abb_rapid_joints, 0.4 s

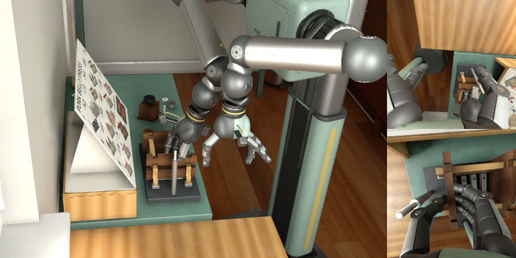R joints 106 -22 -119 83 -72 6 -59, 476 113 120, 27 -19 -94, -31 -95 10, 9, tips 0 -14 145, 23 12 146, 0 12 147, -23 12 147. L joints 131 59 -129 129 -76 13 -41, 413 309 223, 0 0 -100, 96 -27 0, 96, tips 0 58 145, 23 -102 129, 0 -56 147, -23 -102 129. Torso joints 765. Base. Camera 1033 1304 1078, -38 -74 -55, -91 42 6
T_ROB_R: MoveAbsJ [105.6,-22.2,-118.9,83.2,-71.9,5.6,-59.2], vmax, fine, tool0;
T_ROB_R: g_MoveTo 8.7;
T_ROB_R: Set_thumb [0.0,-14.3,144.7];
T_ROB_R: Set_index [23.0,11.8,146.4];
T_ROB_R: Set_middle [0.0,12.2,146.8];
T_ROB_R: Set_ring [-23.0,12.5,146.7];
T_ROB_L: MoveAbsJ [130.6,59.4,-128.9,128.6,-76.0,13.4,-41.4], vmax, fine, tool0;
T_ROB_L: g_MoveTo 96.4;
T_ROB_L: Set_thumb [0.0,58.2,145.3];
T_ROB_L: Set_index [23.0,-102.5,128.9];
T_ROB_L: Set_middle [0.0,-55.9,146.8];
T_ROB_L: Set_ring [-23.0,-102.5,128.9];
Set_torso [764.9];
Set_base [0.0,0.0,0.0];

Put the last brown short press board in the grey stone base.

T_ROB_R: MoveAbsJ [104.7,-22.5,-119.8,82.6,-71.4,5.0,-59.1], vmax, fine, tool0;
T_ROB_R: g_MoveTo 0.0;
T_ROB_R: Set_thumb [0.0,0.6,138.1];
T_ROB_R: Set_index [23.0,3.0,142.9];
T_ROB_R: Set_middle [0.0,3.3,143.6];
T_ROB_R: Set_ring [-23.0,3.8,143.5];
T_ROB_L: g_MoveTo 96.6;
T_ROB_L: Set_thumb [0.0,58.7,145.5];
T_ROB_L: Set_middle [0.0,-56.3,146.8];
